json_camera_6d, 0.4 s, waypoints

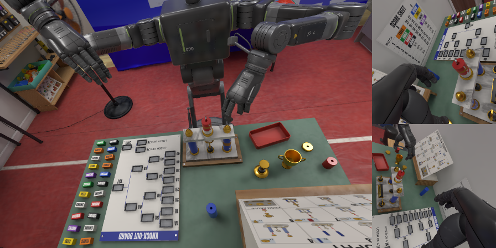R -265 -160 515, 18 57 80, 75 44 -49, 96, tips 15 -12 123, 21 106 124, 4 106 125, -13 107 122, -28 104 102. L 166 -49 579, 18 58 80, 70 -64 31, 67, tips 15 -6 124, 24 -88 125, 6 -88 125, -10 -40 66, -21 -39 59. Base. Camera 1641, -18 -58 -80
{"right": {"position": [-0.265, -0.160, 0.515], "rotation": [0.633, -0.690, 0.350, 0.752, 0.440, -0.491], "gripper": 0.096, "thumb": [0.015, -0.012, 0.123], "index": [0.021, 0.106, 0.124], "middle": [0.004, 0.106, 0.125], "ring": [-0.013, 0.107, 0.122], "little": [-0.028, 0.104, 0.102]}, "left": {"position": [0.166, -0.049, 0.579], "rotation": [-0.692, -0.500, 0.521, 0.699, -0.644, 0.310], "gripper": 0.067, "thumb": [0.015, -0.006, 0.124], "index": [0.024, -0.088, 0.125], "middle": [0.006, -0.088, 0.125], "ring": [-0.010, -0.040, 0.066], "little": [-0.021, -0.039, 0.059]}, "base": [0.000, 0.000, 0.000]}

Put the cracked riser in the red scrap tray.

{"right": {"position": [-0.266, -0.159, 0.515], "rotation": [0.633, -0.691, 0.350, 0.752, 0.439, -0.491], "gripper": 0.096, "thumb": [0.015, -0.012, 0.123], "index": [0.021, 0.106, 0.124], "middle": [0.004, 0.106, 0.125], "ring": [-0.013, 0.107, 0.122], "little": [-0.028, 0.104, 0.102]}, "left": {"position": [0.063, -0.040, 0.596], "rotation": [-0.691, -0.500, 0.521, 0.699, -0.645, 0.308], "gripper": 0.067, "thumb": [0.015, -0.006, 0.124], "index": [0.023, -0.088, 0.125], "middle": [0.006, -0.088, 0.125], "ring": [-0.010, -0.041, 0.066], "little": [-0.021, -0.039, 0.059]}, "base": [0.000, 0.000, 0.000]}
